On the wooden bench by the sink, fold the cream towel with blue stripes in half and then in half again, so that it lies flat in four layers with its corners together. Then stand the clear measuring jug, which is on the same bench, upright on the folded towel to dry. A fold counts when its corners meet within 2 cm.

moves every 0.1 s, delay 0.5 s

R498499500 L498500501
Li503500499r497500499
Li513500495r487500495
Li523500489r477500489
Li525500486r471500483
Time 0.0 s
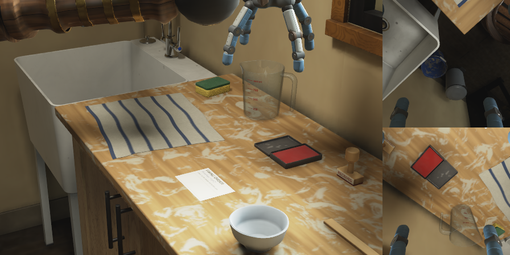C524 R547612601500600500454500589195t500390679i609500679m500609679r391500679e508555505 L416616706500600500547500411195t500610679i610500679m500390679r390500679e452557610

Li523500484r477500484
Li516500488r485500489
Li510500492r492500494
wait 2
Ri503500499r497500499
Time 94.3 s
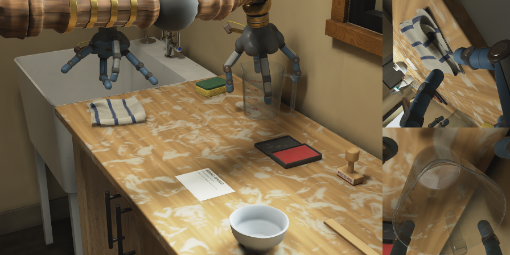C524 R552660677512598513599487504164t500408679i592500679m500592679r408500679e492579577 L441671713512564424457572554026t500527678i645500658m500481677r355500659e436561684

L500490487512490507500t500520502m500475503r496500496
L500489486513489508500t500518500m500478501
L501490487513489509500t500512500r498500498
L501491488513489509500m500492500e511483461
L500492488513489508500e509483460
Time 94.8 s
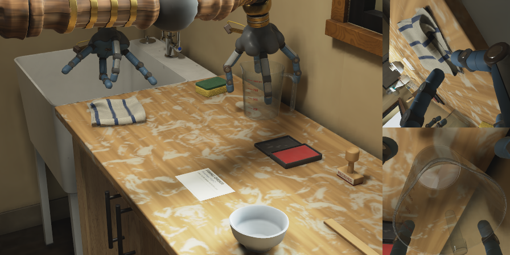C524 R552660677512599512599488504164t500408679i592500679m500592679r408500679e492579577 L441671713513566426453569554024t500525678i644500659m500480677r357500660e437560683

L500493488513489508500e508487459
L501495486513490509500
L502497485513490509500
L502498483513489509500
L502500483513489508500
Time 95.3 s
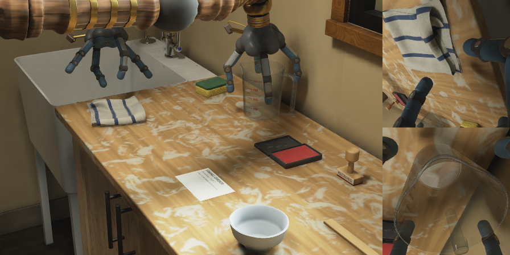C524 R553660677512599513599488504164t500408679i592500679m500592679r408500679e492580577 L442667707514582445433549556068t500545679i646500658m500456679r354500657e445548662

L502503483512490508500e502506452
L501506483512490509500e500509452
L501508484513489508500e498513453
L501510485512490508500
L501514487509493506500
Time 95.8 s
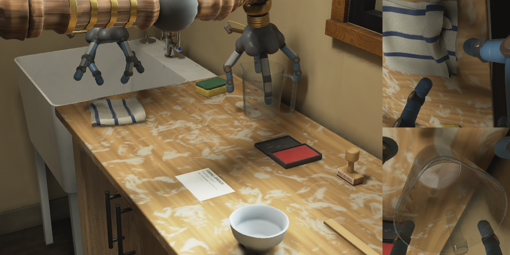C524 R553660677512599513599488504164t500408679i592500679m500592679r408500679e492580577 L443666701507596471414521547070t500545679i646500658m500455679r354500657e450542636

L501522489
L500523492501499501500
L499518496500500500500e502512502
L499511498
hold
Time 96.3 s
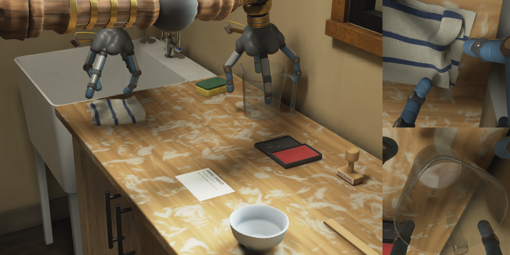C524 R553660677512598513599488504164t500408679i592500679m500592679r408500679e491580577 L444670693495600493405497531070t500545679i646500658m500455679r354500657e451546610

hold
Lm500499501
hold
L499501500
L499502500
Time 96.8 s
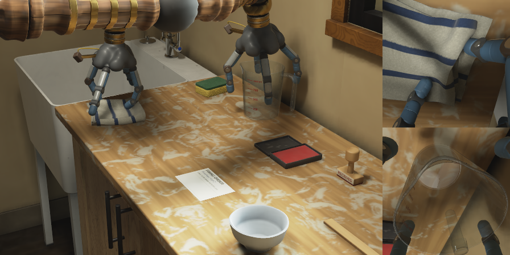C524 R553660677512598513599488504164t500408679i592500679m500592679r408500679e492580577 L445679690494600495404496529069t500545679i646500658m500456678r354500657e451553605

hold
Lm500498502
hold
hold
L498502500500500500500m500497502
L497503500500500499500
Lm500496502
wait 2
Lt500507500
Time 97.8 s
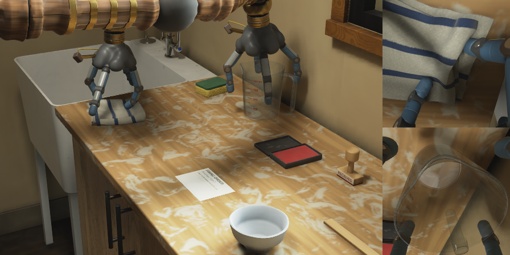C524 R553660677512598513599488504164t500408679i592500679m500592679r408500679e492580577 L445679690495600495404496529069t500545679i646500658m500456678r354500657e451553605

hold
Lt500507500
Lt500508500
Lt500508500m499496502
hold
hold
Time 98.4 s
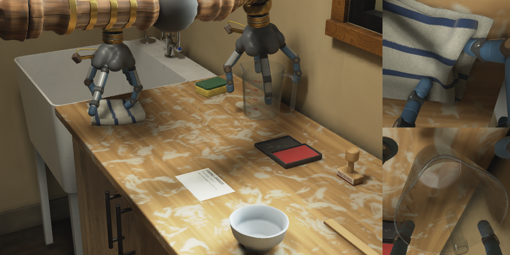C524 R553660677512598513599488504164t500408679i592500679m500592679r408500679e492580577 L445679690497600495404498529070t500546679i646500658m500456679r354500657e451553606

hold
Lt500501500
hold
hold
L499502498500498503500
